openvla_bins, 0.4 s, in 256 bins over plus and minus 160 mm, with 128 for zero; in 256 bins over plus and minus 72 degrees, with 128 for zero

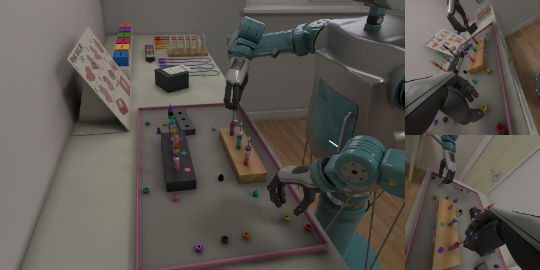R 99 -93 896, -3 85 53, -50 45 -74, 8, tips 15 36 124, 24 58 125, 6 60 125. L 198 161 674, -3 84 54, 71 40 -58, 26, tips 15 -26 124, 24 -67 126, 6 -68 125. Base. Camera 547, 3 -84 -54

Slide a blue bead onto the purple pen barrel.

128 134 132 128 128 128 0 128 128 128 128 128 128 128 128 128 128 128 128 128 128 128 70 128 128 128 128 128 128 128 128 128 128 128 128
